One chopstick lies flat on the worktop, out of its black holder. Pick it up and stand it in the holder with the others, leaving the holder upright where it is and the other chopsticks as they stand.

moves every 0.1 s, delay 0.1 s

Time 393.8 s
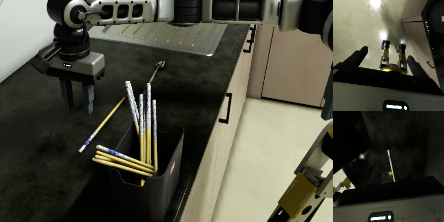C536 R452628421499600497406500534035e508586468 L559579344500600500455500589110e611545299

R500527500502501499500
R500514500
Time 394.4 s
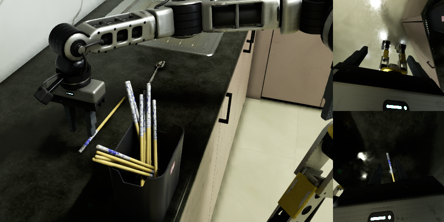C536 R452638422500600500406500535035e508589467 L559579344500600500455500589110e611545299

R500509500
R500518501
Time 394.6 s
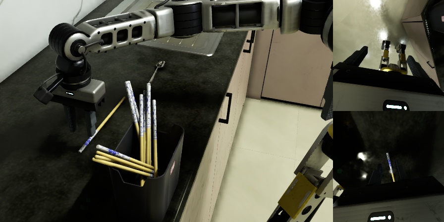C536 R452639422500600499406500535035e508589467 L559579344500600500455500589110e611545299

R500522501
R500519500
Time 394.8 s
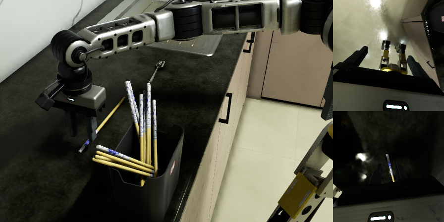C536 R452644422500600500406500535035e508592467 L559579344500600500455500589110e611545299

R500514500
R500511500
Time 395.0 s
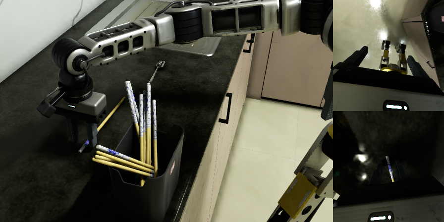C536 R452647422500600500406500535035e509593467 L559579344500600500455500589110e611545299

R500507500
R500504500
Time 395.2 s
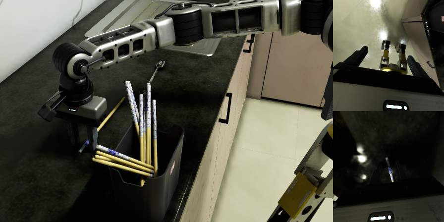C536 R452649422500600500406500535035e509594466 L559579344500600500455500589110e611545299

R500502500
hold
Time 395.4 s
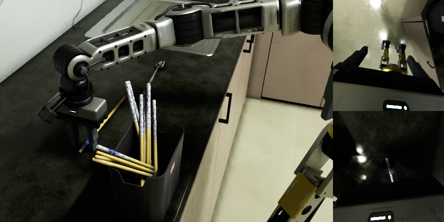C536 R452649422500600500406500535035e509594467 L559579344500600500455500589110e611545299

R500501500500500500465
hold
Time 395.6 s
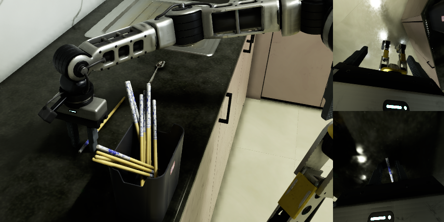C536 R452649422500600500406500535020e509594467 L559579344500600500455500589110e611545299

hold
hold
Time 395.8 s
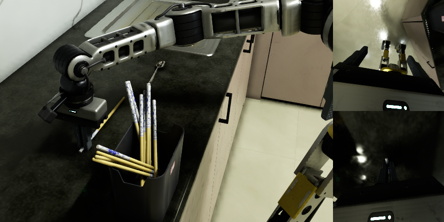C536 R452649422500600500406500535006e509594467 L559579344500600500455500589110e611545299

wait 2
R500488500499500501500
R501474499497499502500
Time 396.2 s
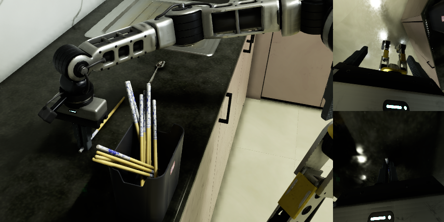C536 R452649422500600500406500535006e509593467 L559579344500600500455500589110e611545299

R501458496494498503500
R503450494492497504500
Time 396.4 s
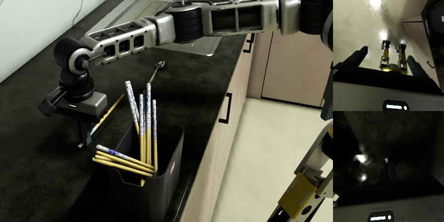C536 R452642421498600496406499534006e509590470 L559579344500600500455500589110e611545299

R504445493491497505500
R507446492491497504500
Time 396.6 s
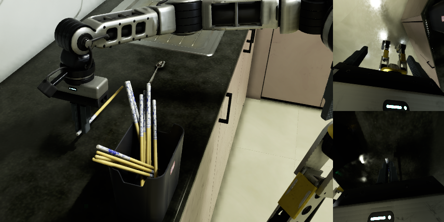C536 R453630420494599490405498532006e509587474 L559579344500600500455500589110e611545299

R509447490491496504500
R511447488491496505500
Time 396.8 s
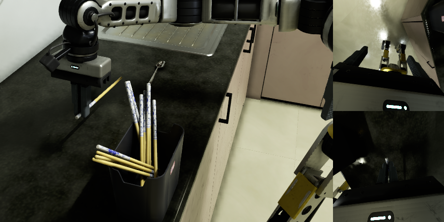C536 R454618418491598483405497530006e509583477 L559579344500600500455500589110e611545299

R512447486491497505500
R514449485491496505500
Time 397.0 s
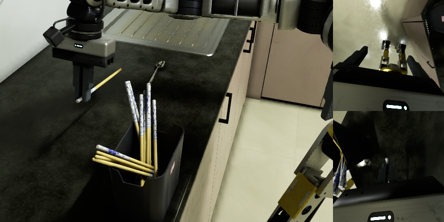C536 R457607415487596476404494527006e509580478 L559579344500600500455500589110e611545299

R517450483490496505500
R519451481490496505500
